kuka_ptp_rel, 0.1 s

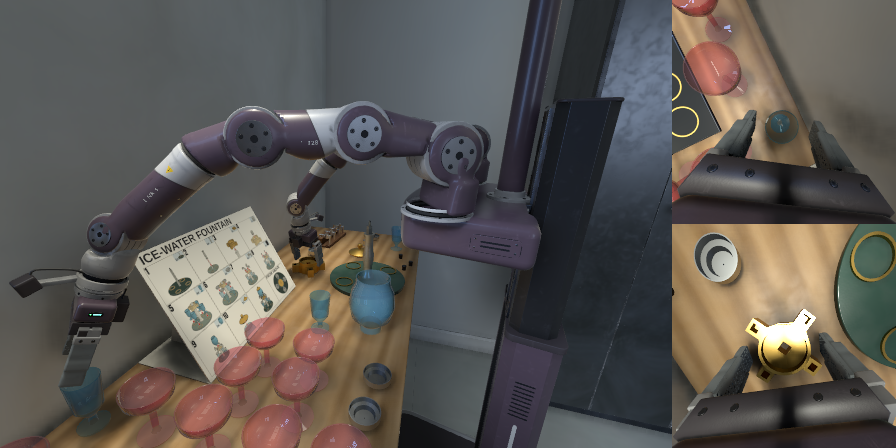R joints -17 81 9 52 -18 45 -55, 541 -90 47, -3 -24 -97, -100 7 2, 94. L joints 38 78 2 50 -25 29 -132, 534 610 137, 18 39 -91, 92 -40 0, 74. Torso joints 845. Base. Camera -31 761 507, 45 -84 -30, -88 -48 1

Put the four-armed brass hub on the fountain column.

R: PTP_REL {A1 0.01, A2 0.28, A3 -0.11, A4 -0.28, A5 0.03, A6 0.11, A7 -0.06}
